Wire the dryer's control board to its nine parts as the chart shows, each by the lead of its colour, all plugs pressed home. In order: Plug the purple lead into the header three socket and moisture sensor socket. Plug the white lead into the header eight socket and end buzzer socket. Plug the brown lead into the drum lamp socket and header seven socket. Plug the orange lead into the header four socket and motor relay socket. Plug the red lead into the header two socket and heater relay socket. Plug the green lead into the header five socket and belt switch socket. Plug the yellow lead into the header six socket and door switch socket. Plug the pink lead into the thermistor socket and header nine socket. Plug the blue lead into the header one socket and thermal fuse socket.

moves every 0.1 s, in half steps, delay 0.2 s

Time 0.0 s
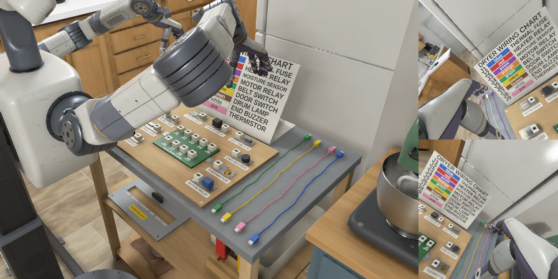C534 R522611488500600500571500571096t515488623i521606624m504606625r487607622l472604602e493560388 L464626580500600500429500429096t515512623i521394624m504394625r487393622l472396602e374613583

hold
B500505497
B500516489
B500532479
B499546470
B498556464
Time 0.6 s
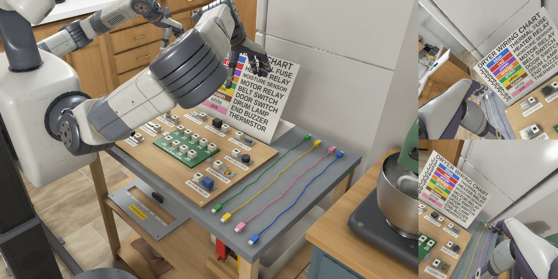C534 R521611487500600500572500569096t515488623i521606624m504606625r487607622l472604602e491560388 L465626580500600500428500431096t515512623i521394624m504394625r487393622l472396602e374613585

B497559462
B496555463
B495546469
B496533478
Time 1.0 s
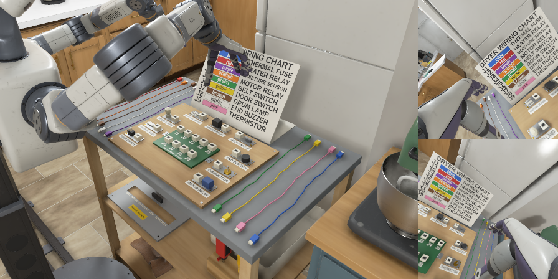C534 R506611490500600500579500562096t515488623i521606624m504606625r487607622l472604602e469560392 L460626588500600500421500438096t515512623i521394624m504394625r487393622l472396602e372613600

B497517488
hold
hold
hold
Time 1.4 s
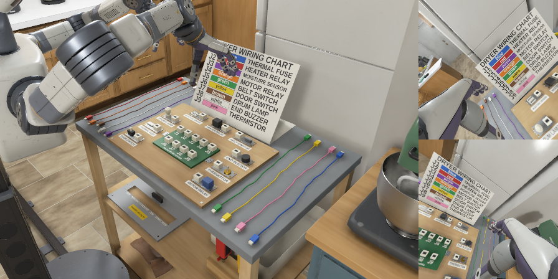C534 R499611490500600500582500557096t515488623i521606624m504606625r487607622l472604602e453560396 L458626591500600500418500443096t515512623i521394624m504394625r487393622l472396602e371613610

hold
hold
hold
hold
